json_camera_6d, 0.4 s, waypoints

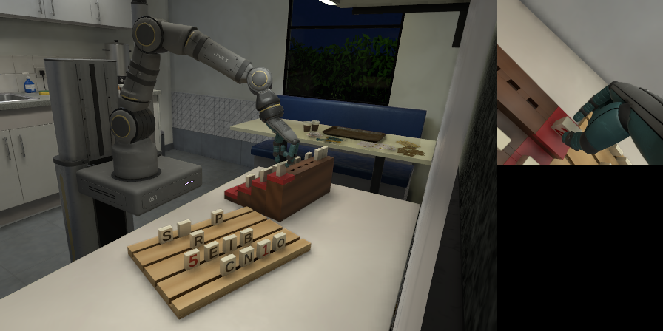R 91 -12 851, -14 90 41, 76 37 -54, 10, tips 13 23 104, 12 56 105, 6 37 59. Base. Camera 1274, 4 -95 -32
{"arm": {"position": [0.091, -0.012, 0.851], "rotation": [0.637, -0.234, 0.734, 0.757, 0.365, -0.541], "gripper": 0.010, "thumb": [0.013, 0.023, 0.104], "index": [0.012, 0.056, 0.105], "middle": [0.006, 0.037, 0.059]}, "base": [0.000, 0.000, 0.000]}

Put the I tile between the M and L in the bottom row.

{"arm": {"position": [0.091, -0.032, 0.843], "rotation": [0.637, -0.234, 0.734, 0.758, 0.365, -0.541], "gripper": 0.011, "thumb": [0.013, 0.024, 0.104], "index": [0.012, 0.055, 0.105], "middle": [0.006, 0.037, 0.061]}, "base": [0.000, 0.000, 0.000]}
